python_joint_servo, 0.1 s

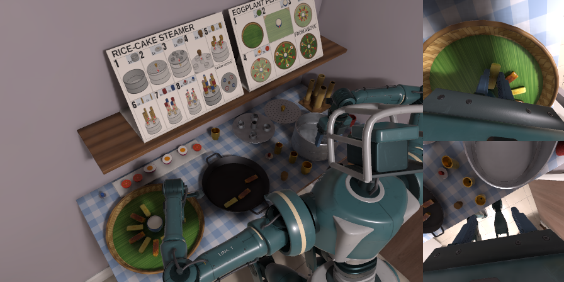R joints 117 47 -96 125 114 -92 -100, 335 -154 187, 0 0 -100, -4 -100 0, 76. L joints 82 103 -89 118 -92 83 -89, 294 473 40, 0 -1 -100, -97 25 -1, 19. Torso joints 263. Base. Camera -276 567 1090, 63 -24 -74, -36 -93 0
right.servo_j([2.047, 0.819, -1.668, 2.180, 1.983, -1.598, -1.749])
right.gripper.move(0.076)
left.servo_j([1.429, 1.795, -1.555, 2.067, -1.598, 1.442, -1.550])
left.gripper.move(0.019)
torso.move(0.263)
base.move(0.000, 0.000, 0.000)

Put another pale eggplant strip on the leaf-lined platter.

left.servo_j([1.424, 1.791, -1.559, 2.068, -1.602, 1.435, -1.544])
left.gripper.move(0.016)
